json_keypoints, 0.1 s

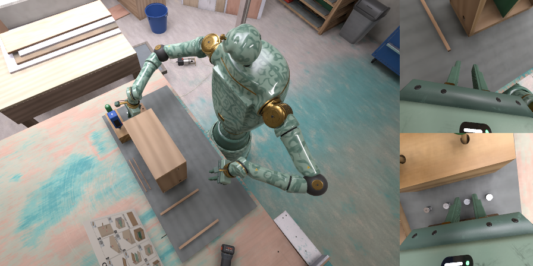R 585 -321 31, 34 -1 -94, 0 -100 0, 27. L 397 250 108, 44 -36 -82, -64 -77 0, 27. Base. Camera 647 444 1183, -28 -35 -89, -83 56 4
{"right": {"points": [544.2, -320.3, 144.2, 585.3, -297.4, 31.3, 585.0, -344.4, 31.5]}, "left": {"points": [344.4, 293.2, 206.6, 382.1, 231.7, 107.8, 412.0, 267.8, 107.9]}, "base": [0.0, 0.0, 0.000]}

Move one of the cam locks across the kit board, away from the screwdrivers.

{"right": {"points": [544.0, -320.5, 144.0, 585.1, -297.7, 31.1, 584.9, -344.7, 31.3]}, "left": {"points": [344.4, 293.2, 206.5, 382.1, 231.7, 107.7, 412.0, 267.8, 107.8]}, "base": [0.0, 0.1, 0.000]}
